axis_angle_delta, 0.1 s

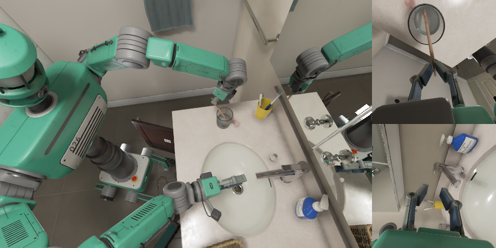R 703 -67 204, 88 45 -15, -14 -5 -99, 29. L 574 277 155, -29 12 -95, -37 -93 0, 7. Base. Camera 609 -221 828, -18 46 -87, 97 22 -9

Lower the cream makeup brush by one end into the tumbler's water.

right position: 0.0 0.0 0.0; rotation: 0.16 -0.98 0.13 0.1
left position: 0.0 -0.1 -0.9; rotation: -0.31 -0.95 0.00 0.6; gripper: 0.0
base: 0.0 0.0 0.0
